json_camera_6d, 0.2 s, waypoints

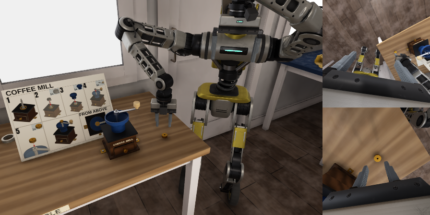R 11 75 974, -1 86 51, 100 4 -5, 46. L 227 -161 665, 0 86 50, -97 -12 21, 110. Base. Camera 637, 0 -86 -50
{"right": {"position": [0.011, 0.075, 0.974], "rotation": [0.063, -0.504, 0.861, 0.998, 0.036, -0.052], "gripper": 0.046}, "left": {"position": [0.227, -0.161, 0.665], "rotation": [-0.238, 0.489, -0.839, -0.971, -0.121, 0.205], "gripper": 0.110}, "base": [0.000, 0.000, 0.000]}

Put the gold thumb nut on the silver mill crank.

{"right": {"position": [0.015, 0.103, 0.992], "rotation": [-0.016, -0.501, 0.865, 1.000, -0.010, 0.012], "gripper": 0.046}, "left": {"position": [0.226, -0.162, 0.666], "rotation": [-0.238, 0.489, -0.839, -0.971, -0.122, 0.205], "gripper": 0.110}, "base": [-0.001, 0.000, 0.000]}
